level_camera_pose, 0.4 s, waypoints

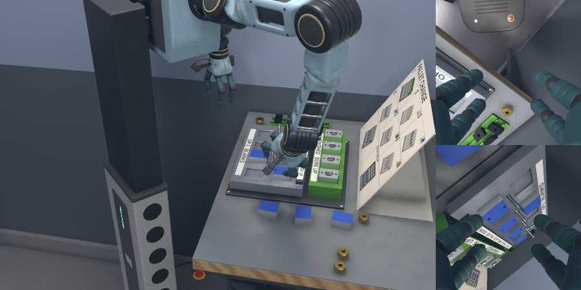R 141 818 1179, -10 74 67, -69 -53 48, 52, tips 19 -34 131, 19 34 131, -19 34 131, -19 -34 131. L -16 817 1536, 0 100 0, -45 0 89, 52, tips 19 34 131, 19 -34 131, -19 -34 131, -19 34 131. Base. Camera 922, -2 55 84, 100 3 0
R535704545490574567431447548052t500500500i500500500m500500500r500500500 L496704634500600500455500589052t500500500i500500500m500500500r500500500 B500500500

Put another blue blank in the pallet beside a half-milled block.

R532708541492588547401488506052r500500499
